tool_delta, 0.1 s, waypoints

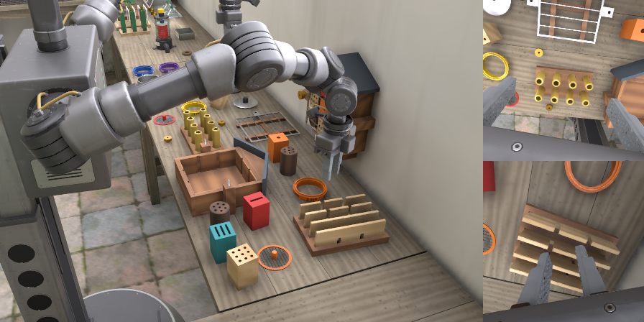R 225 628 928, -1 100 0, 67 1 74, 30. L -34 458 1402, 0 100 0, 23 0 -97, 110. Base. Camera 1585, 0 54 84, 100 0 0

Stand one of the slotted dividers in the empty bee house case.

R489516515499499547500 L500501499 B501500500
